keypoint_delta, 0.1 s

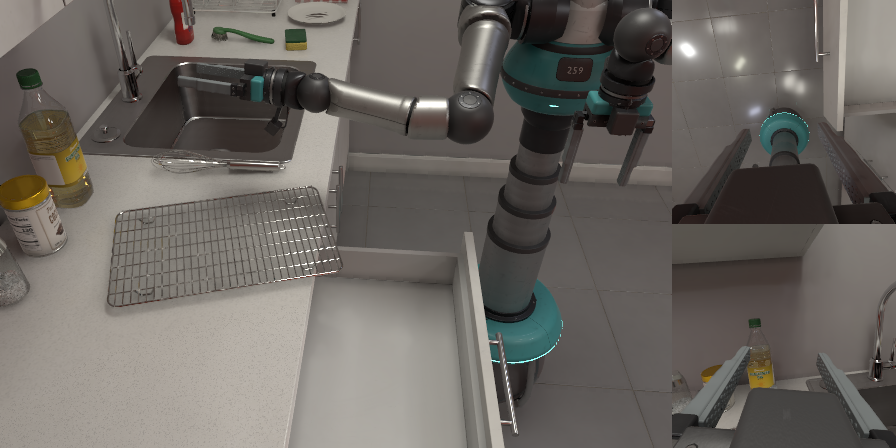R -260 469 993, -98 -7 18, 16 17 97, 80. L 409 529 756, 0 100 0, -100 0 8, 80. Camera 1631, 0 64 77, 100 0 0

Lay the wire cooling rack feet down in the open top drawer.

R501509493503511485493494488 L500500500
